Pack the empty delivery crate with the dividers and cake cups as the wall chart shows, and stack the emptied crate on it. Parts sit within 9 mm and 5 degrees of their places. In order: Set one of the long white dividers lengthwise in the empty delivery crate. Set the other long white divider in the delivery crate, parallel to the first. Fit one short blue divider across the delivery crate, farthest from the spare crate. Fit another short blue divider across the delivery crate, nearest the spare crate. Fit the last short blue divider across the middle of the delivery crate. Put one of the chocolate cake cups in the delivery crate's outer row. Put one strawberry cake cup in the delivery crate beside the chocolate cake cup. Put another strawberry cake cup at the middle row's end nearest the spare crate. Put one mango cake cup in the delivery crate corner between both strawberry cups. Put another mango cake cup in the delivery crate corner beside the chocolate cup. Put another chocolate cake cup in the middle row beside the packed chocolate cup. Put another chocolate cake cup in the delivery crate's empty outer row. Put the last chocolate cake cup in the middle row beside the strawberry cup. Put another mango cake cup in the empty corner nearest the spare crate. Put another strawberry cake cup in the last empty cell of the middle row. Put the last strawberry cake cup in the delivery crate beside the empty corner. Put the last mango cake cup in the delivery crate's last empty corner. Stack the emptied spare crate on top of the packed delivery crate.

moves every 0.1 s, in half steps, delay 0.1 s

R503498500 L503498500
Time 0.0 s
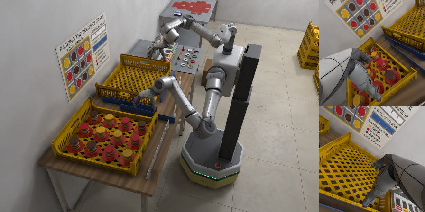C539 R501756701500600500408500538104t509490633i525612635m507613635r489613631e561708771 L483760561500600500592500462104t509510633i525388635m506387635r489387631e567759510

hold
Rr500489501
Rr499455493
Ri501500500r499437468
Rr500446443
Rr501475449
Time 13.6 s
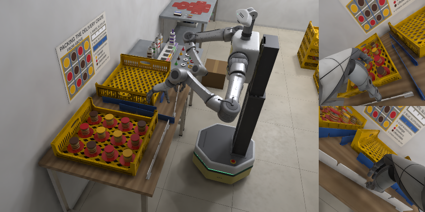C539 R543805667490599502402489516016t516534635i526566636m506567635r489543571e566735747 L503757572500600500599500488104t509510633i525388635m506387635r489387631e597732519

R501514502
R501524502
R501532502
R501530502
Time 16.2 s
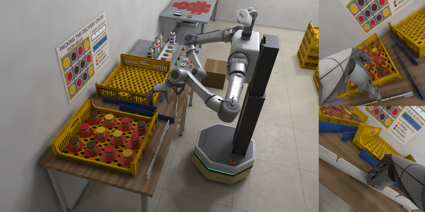C539 R542811667490599502402489516000t517543634i525556636m506558634r489544564e567738747 L503757572500600500599500488104t509510633i525388635m506387635r489387631e597732519

R492408507500502500500t501516494e489440512
R482400513t501516494r500501498e492432518
R467404523500504500500t501516494r500501499e497430527
R453414531500506500500t501516494r500501499e502434533
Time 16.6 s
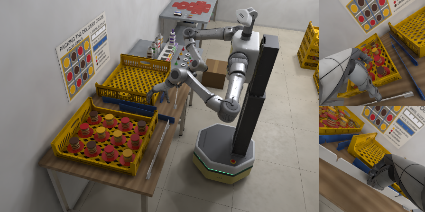C539 R539790669490599502402489517000t517543634i525556636m506558634r489546561e565723752 L503757572500600500599500488104t509510633i525388635m506387635r489387631e597732519

R437432540t501516494e508448536
R425452548500504500500t501516494e510460536
R416470553500506500500t501516494e511474533
R412484554498506501500t500516494e511484528
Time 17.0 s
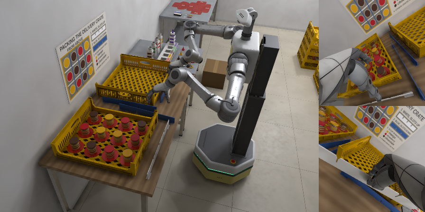C539 R524778678490600502403490521000t517543634i525556636m506558634r489546560e567713760 L503757572500600500599500488104t509510633i525388635m506387635r489387631e597732519

R413496555498506501500t500516494e510496523
R413502555t500516494e506500516
R413510555500504500500t500516494e502508509
R410506555500506500500t500516494m500495498e500508500
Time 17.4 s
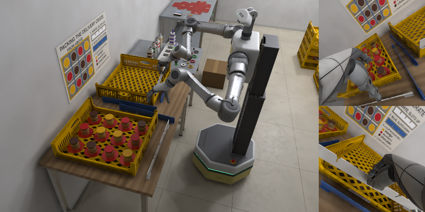C539 R505777689491600502403491525000t517543634i525556636m506558634r489546560e569712764 L503757572500600500599500488104t509510633i525388635m506387635r489387631e597732519

R410506555500506503500t500516494e500508497
R413506555500504503500t500516494e496508493
R423510552500504503500t500516494e494514487
R432506544t500516494m499494497e495510486
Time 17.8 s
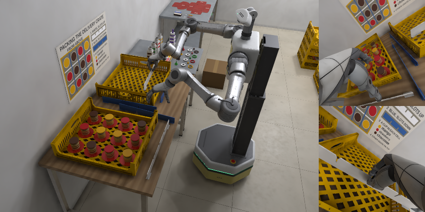C539 R486780701492600502404492528000t517543634i525556636m507558635r489546560e569714763 L503757572500600500599500488104t509510633i525388635m506387635r489387631e597732519

R448500532t500516494e495504486
R469506522t500516494e492514485
R485502510t500516494i498491497
Rt500516494
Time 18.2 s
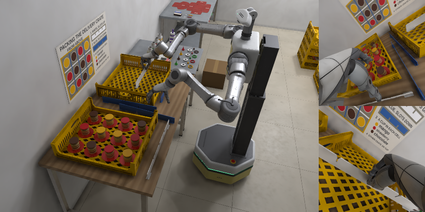C539 R475780707491600502405491529000t517543634i525556636m506558635r489546560e568715761 L503757572500600500599500488104t509510633i525388635m506387635r489387631e598732519

Rt499516494
Rt499516494
Rt499516494
Rt499516494
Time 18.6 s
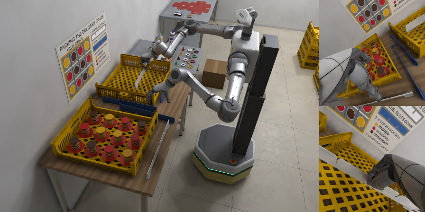C539 R475780707491600502405490529000t517543634i526556636m506558635r489546560e568715761 L503757572500600500599500488104t509510633i525388635m506387635r489387631e598732519

R501506502498502501500t499516494m500495498
R497518500498504504500t499516494
R499536498500504506500t499516494
R500556500t499516494
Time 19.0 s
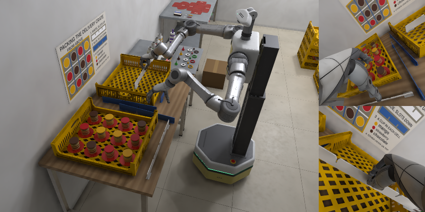C539 R474783707489599502405489531000t517543634i526556636m506558635r489546560e568719760 L503757572500600500599500488104t509510633i525388635m506387635r489387631e598732519

R501574502500502503500t499516494e497548481
R503580500t499516494
R504578502t499516494
R504572502t499516494
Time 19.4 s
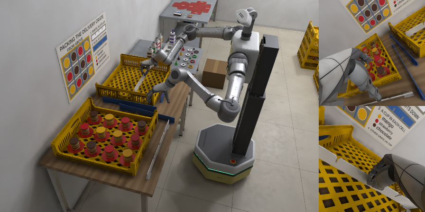C539 R474797706488599502406488532000t517543634i526556636m506558635r489546560e568726757 L503757572500600500599500488104t509510633i525388635m506387635r489387631e597732519

R504558502t499516494
R503540500t499516494
R503522500t498516494e498512486
Rt498516494
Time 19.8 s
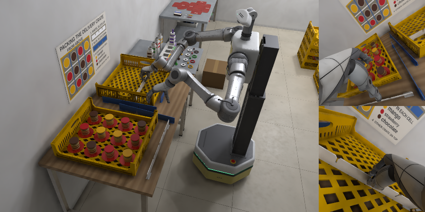C539 R474811706488599502406488532000t517543634i526556636m506558635r489546560e569736754 L503757572500600500599500488104t509510633i525388635m506387635r489387631e598732519

Rt498516494
Rt498516494
Rt498516494
R501498502t499508497i499496498m500497498
R501500502t500499500i500499500m500499500
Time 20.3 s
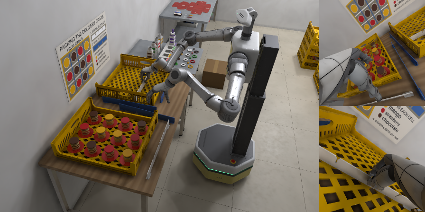C539 R474811706488599502406487532000t517543634i526556636m506558635r489546560e569736754 L503757572500600500599500488104t509510633i525388635m506387635r489387631e598732519

Ri500501500m500501500
hold
Rt500500499i500501500m500502500
Rt500499500i500502500
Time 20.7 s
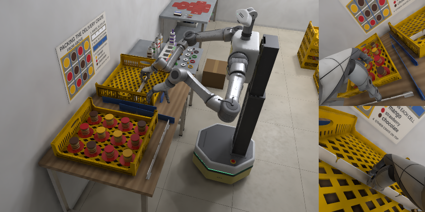C539 R474812706488599502406487532002t517540634i526558636m506560635r489546560e569736754 L503757572500600500599500488104t509510633i525388635m506387635r489387631e598732519

R504490502t499495500i500506500m500505500r500500501
R504474502t499493500i500509499m500506500r500498505
R504452499t499495500i500507499r500499506
R508428493500500497500t500498500r500499506
R515412481499500493500r500499506e489440502
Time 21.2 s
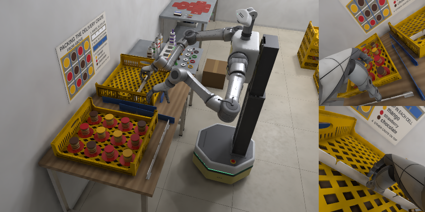C539 R474805706487599502406487532015t516534634i526566635m506565635r489545565e568731756 L503757572500600500599500488104t509510633i525388635m506387635r489387631e598732519

R523406466498500489500e485430492
R528408459498500486500r500499503
R530414458498500486500
R526430466498500489500r500500501
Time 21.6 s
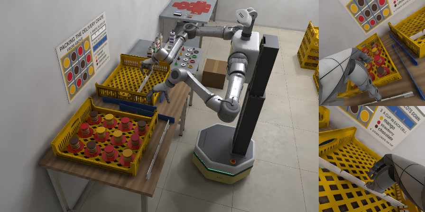C539 R479788700494600501405494532015t516535634i526567635m506566635r489544570e566720756 L503757572500600500599500488104t509510633i525388635m506387635r489387631e598732519

R520450477499500493500
R511470488499500496500
R505486496
hold
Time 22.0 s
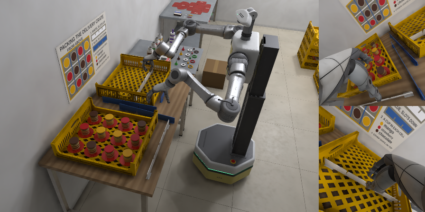C539 R482777694500600500405500532015t516535634i526567635m506566635r489544571e565712755 L503757572500600500599500488104t509510633i525388635m506387635r489387631e597732519

hold
hold
B501501503
B503504511
B507508523
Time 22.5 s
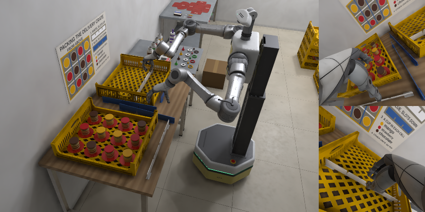C539 R482777693500600500405500531015t516535634i526567635m506566635r489544571e564713753 L503756571500600500599500489104t509510633i525388635m506387635r489387631e599732517

B510512536
B513516548
B516520557
R504496499 B518523565
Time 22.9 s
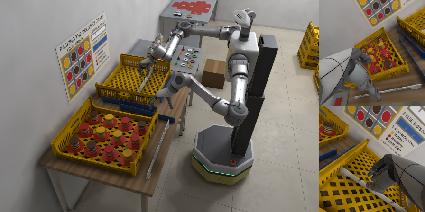C539 R475777672500600500402500522015t516535634i526567635m506566635r489544571e551713740 L507757553500600499600500498104t509510633i525388635m506387635r489387631e607732509

B520525571
B521526576
B521527577
B520527577
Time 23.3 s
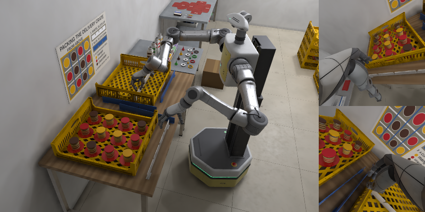C539 R466777625500600500400500501015t516535634i526567635m506566635r489544571e526712708 L522757515500600500598500519104t509510633i525388635m506387635r489387631e629732493

B520526575
B519525571
B518523564
B515519556
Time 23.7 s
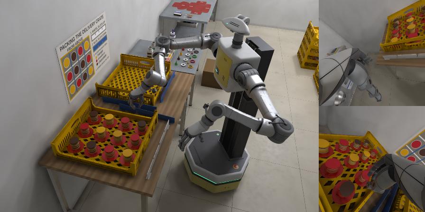C539 R469777568500600500403500477015t516535634i526567635m506566635r489544571e506712659 L551757475500600500590500543104t509510633i525388635m506387635r489387631e662732480

R501498504500500500500 B513515546
L501494507500500500500 B510512535
B506508523
hold
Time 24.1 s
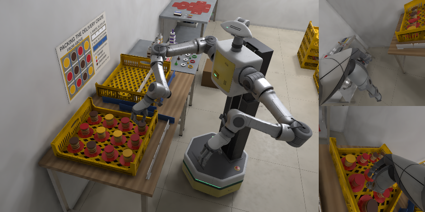C539 R475777540500600501406500465015t516535634i526567635m506566635r489544571e501712638 L568757458500600500584500554104t509510633i525388635m506387635r489387631e676732477

hold
hold
hold
hold
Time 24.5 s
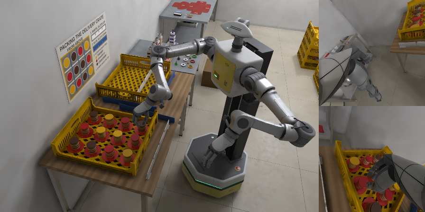C539 R476777539500600500407500464015t516535634i526567635m506566635r489544571e501712637 L570756458500600500584500554104t509510633i525388635m506387635r489387631e676732477

hold
hold
hold
hold
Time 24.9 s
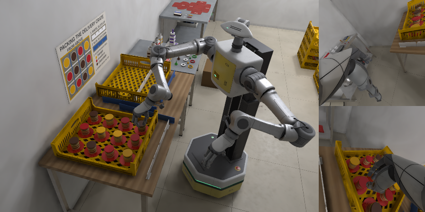C539 R476777538500600500407500464015t516535634i526567635m506566635r489544571e501712637 L570757457500600500584500554104t509510633i525388635m506387635r489387631e676732477

hold
R514502498500502500500
R532506493500504500500
R549512489500514503500
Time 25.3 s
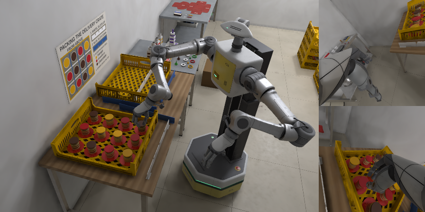C539 R478777538500600500406500465015t516535634i526567635m506566635r489544571e502713636 L569757457500600500584500554104t509510633i525388635m506387635r489387631e676732477

R560518487498524504500
R565524486497532505500
R563528484500536506500
R559534485501538507500e541528429
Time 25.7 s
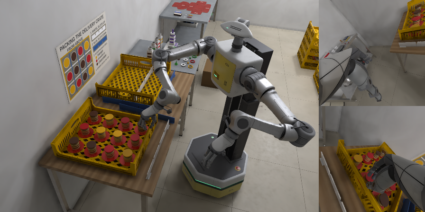C539 R490782534497600499401497483015t516535634i526567635m506566635r489544571e507718626 L570757457500600500584500554104t509510633i525388635m506387635r489387631e676732477

R556540485501538507500e545528433
R550546488500536506500
R543554491500536506500
R533560495502534506500
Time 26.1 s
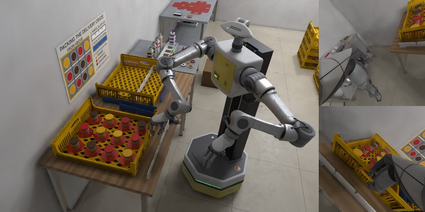C539 R501791531493600500401493511015t516535634i526567635m506566635r489544571e516726613 L570757457500600500584500554104t509510633i525388635m506387635r489387631e676732477

R523560496502528506500
R514550498500518503500e538524464
R507538502498508501500e521502479
R503518503e511492485
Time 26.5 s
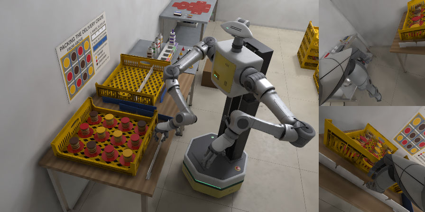C539 R505804530490599503405490528015t516535634i526567635m506566635r489544571e523732607 L569757457500600500584500554104t509510633i525388635m506387635r489387631e676732477

R500504503500500500500e508498491
hold
hold
R503514503
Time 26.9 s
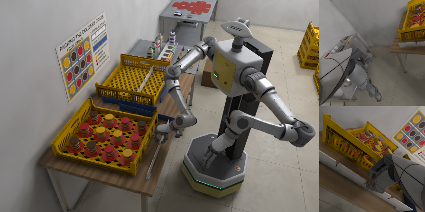C539 R505805530490599503405490529015t516535634i526567635m506566635r489544571e524731606 L569757457500600500584500554104t509510633i525388635m506387635r489387631e676732477

R503532503
R501538502
R500532503
R503520503
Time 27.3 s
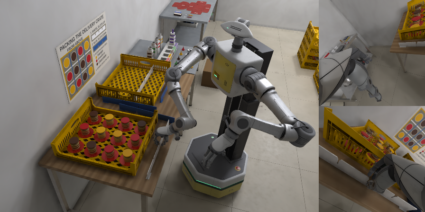C539 R505812530490599503405490528015t516535634i526567635m506566635r489544571e526736605 L569757457500600500584500554104t509510633i525388635m506387635r489387631e676732477

hold
hold
R500498503
R500498503t500501500i500499500m500499500
Rt501504500i500496500m500495500
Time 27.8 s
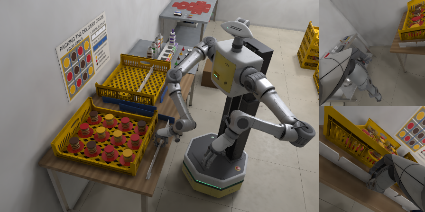C539 R505814530490599503405490528015t516535634i526566635m506566635r489544571e526737605 L569757457500600500584500554104t509510633i525388635m506387635r489387631e676732477

hold
R500500503t501504500i500495500m500495500
Rt500503500i500495500m500495500
R503498503t500503500i500495500m500495500
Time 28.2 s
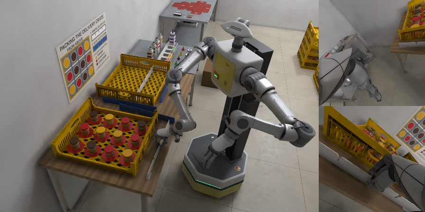C539 R505814530490599503405490528005t517539634i526561635m506560635r489544571e526737605 L569757457500600500584500554104t509510633i525388635m506387635r489387631e676732477

Rt500503500i500495500m500495500
Rt501503501i500495500m500499500
Rt500503499i499499499m500498499
Rt501510496i498497498m500496497r500500498
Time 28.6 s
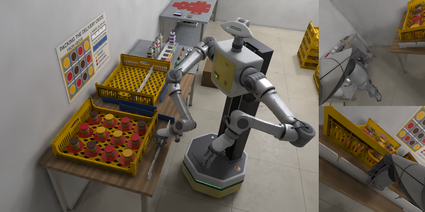C539 R505814530490599503405490528000t517540635i526557636m507557636r489544571e526737605 L570757457500600500584500554104t509510633i525388635m506387635r489387631e676732477

Rt502516494i498494497m500492496r500500497
Rt501516494i498493497m499492496r500500497
Rt501515494i498492497m499492496r500500497
R500494503t501515494r500500497
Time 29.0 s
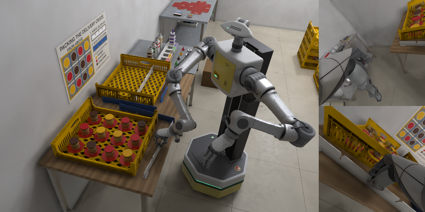C539 R505814530490599503405490528000t517542634i525558635m506556635r489544568e526737605 L569757457500600500584500554104t509510633i525388635m506387635r489387631e676732477

R500482503t501515495r500500497
R501464504t501515495r500501497
R501440504t501515495i499491497r500501497e487464498
R500418506t501515495r500501497e481448503
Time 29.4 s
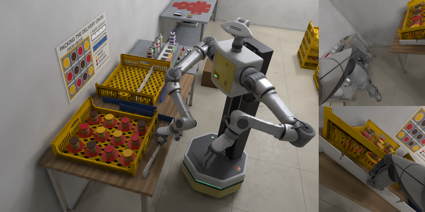C539 R505807530490599503405490528000t517542634i525557635m507556635r489545564e524733606 L569757457500600500584500554104t509510633i525388635m506387635r489387631e676732477

R498402515t501515494r500501497e472438514
R493394528t501515494i498492497e466434522
R486400544t501516494r500501498e461416532
R480410563t501516494r500501499e459400544 Le496500498
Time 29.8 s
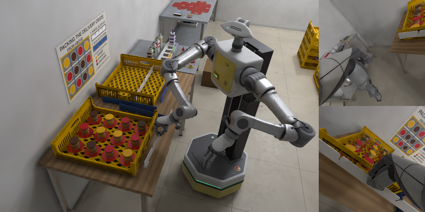C539 R503786535490599502405490528000t517542634i526557635m507556635r489546561e516718612 L569757457500600500584500554104t509510633i525388635m506387635r489387631e676732477

R474428582t501516494e455408561
R469446594t500515494e454432575
R465468603t500515494e455462582
R465484605t500516494e456482592
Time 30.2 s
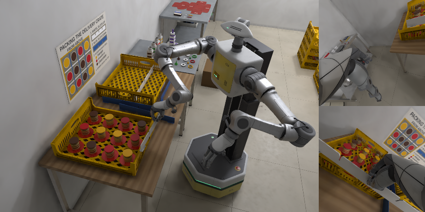C539 R497775553490599502405489528000t517542634i526557635m507556635r489546560e506702628 L570757457500600500584500554104t509510633i525388635m506387635r489387631e676732477

R465494608t500516494m499493497e463484591
R465498608t500516494
R465498608t500515494
R463500610t500516494
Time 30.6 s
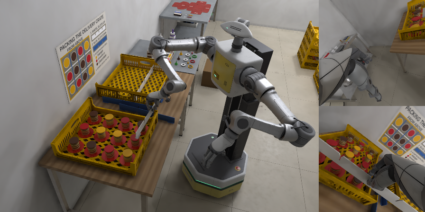C539 R489774576490599502405490528000t517542634i526557635m506556635r489546560e498699650 L569757457500600500584500554104t509510633i525388635m506387635r489387631e676732477

R465500608t500516494e485488598
R465500608t500516494e492486597
R466498607t500516494e498488600
R466500607t500516494
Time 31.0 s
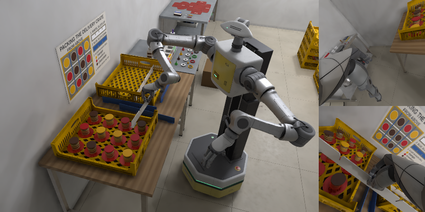C539 R481774598490599502405490528000t517542634i526557635m506555635r489546560e496697673 L569757457500600500584500554104t509510633i525388635m506387635r489387631e676732477

R466500607t500516494m500494497
R463500607t500516494
R465498605502502499500t500516494
R466498607t499516494
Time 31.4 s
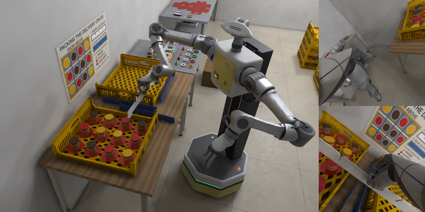C539 R474775621491600503405490529000t517542634i526557635m506556635r489546560e499696696 L569757458500600500584500554104t509510633i525388635m506387635r489387631e676732477

R465498605t499515494
R465500605t499515494
R466498607t499516494e545492591
R466498607t499516494e550488587
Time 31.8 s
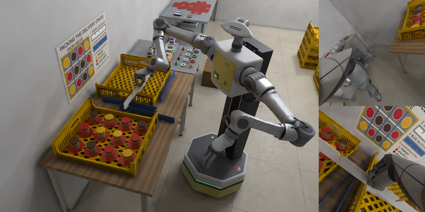C539 R466774643491600503405491529000t517542634i526557635m506556635r489546560e508695718 L569757457500600500584500554104t509510633i525388635m506387635r489387631e676732477

R466498607t499516494e553492581
R465500605t499515494e553492573
R463498607t499515494e554490564
R465500605t499515494e553488557
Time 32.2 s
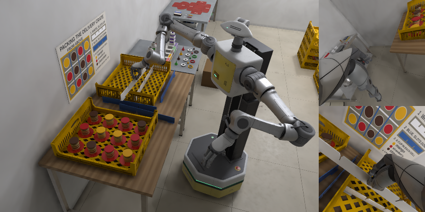C539 R458775666491600503405491529000t517542634i526557635m506556635r489546560e520693734 L569756458500600500584500554104t509510633i525388635m506387635r489387631e676732477

R466498607t499516494
R465498605t499516494
R465498605t499516494
R466498604t499515494
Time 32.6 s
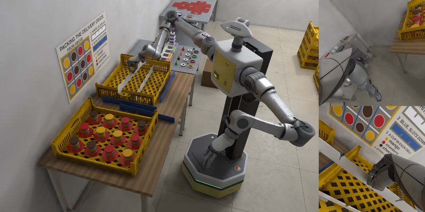C539 R450775688491600503405491529000t517542634i526557635m506556635r489546560e531692744 L569756458500600500584500554104t509510633i525388635m506387635r489387631e676732477

R468498606t499515494
R466500604t499515494
R470502596t498515495
R474508582t498515495
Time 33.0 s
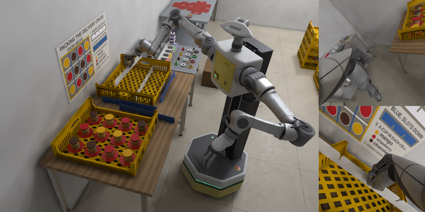C539 R443775710491600503405491529000t517542634i526557635m506555635r489546560e538691750 L569756458500600500584500554104t509510633i525388635m506387635r489387631e676732477

R484518554t498516494i498493497
R494526524t498516494
R500518506t498516494
Rt498515494e493498495
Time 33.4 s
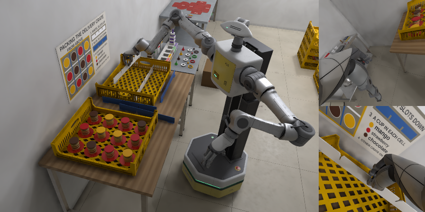C539 R440780718491600503405491529000t517542634i525557635m506556635r489546560e538692750 L569756458500600500584500554104t509510633i525388635m506387635r489387631e676732477

Rt498515494
R503496500498500501500t498515494
Rt498515494
Rt498515494
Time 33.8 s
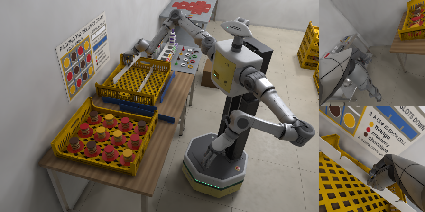C539 R440780718491600503405490529000t517542634i525557635m506555635r489546560e538692750 L569756458500600500584500554104t509510633i525388635m506387635r489387631e676732477

Rt498515494
Rt498515494
R502496499t497515494
R502496496t497515494
Rt497515494
Rt497515494
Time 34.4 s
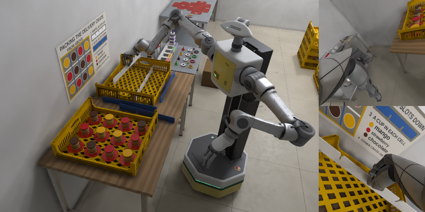C539 R440780717491600503405490529000t517542634i525557635m506555635r489546560e538692750 L569756458500600500584500554104t509510633i525388635m506387635r489387631e676732477

Rt497515494
Rt497515494
R498502501500498500500t497515494
R494510500501492502500t497515494
R493528501501488504500t497515495
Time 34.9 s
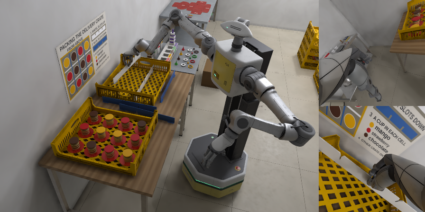C539 R440780717491600503404490528000t517542633i525557635m506555635r489546560e538692750 L569756458500600500584500554104t509510633i525388635m506387635r489387631e676732477

R496548501501488504500t497515495
R500568500501490504500t497515494
R503582500t497515494
R504588502t496515494
